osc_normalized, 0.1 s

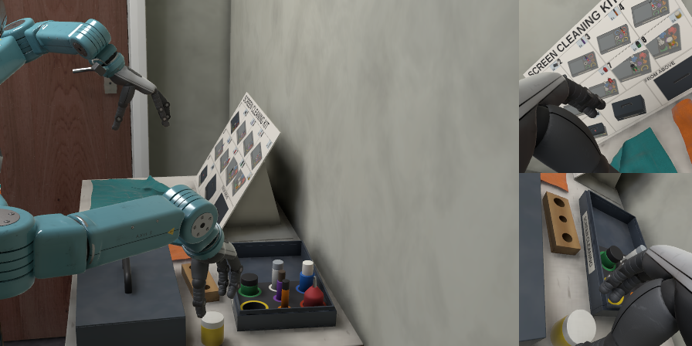R 475 -379 79, 0 1 -100, 77 63 0, 62, tips 16 8 124, 21 85 126, 4 85 125. L 504 200 231, 0 0 -100, -100 0 0, 96, tips 15 12 123, 21 -106 124, 4 -106 125. Base. Camera 114 -1360 665, 38 86 -33, 92 -40 3

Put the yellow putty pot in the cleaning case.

[-0.006, -0.005, -0.011, -0.005, -0.008, -0.001, -0.29, 0.000, 0.000, 0.000, 0.000, 0.000, 0.000, 0.000, 0.000, 0.000, 0.000, 0.000, 0.000, 0.000, 0.000, 0.000, -1.00, 0.000, 0.000, 0.000, 0.000, 0.000, 0.000, 0.000, 0.000, 0.000, 0.000, 0.000, 0.000]
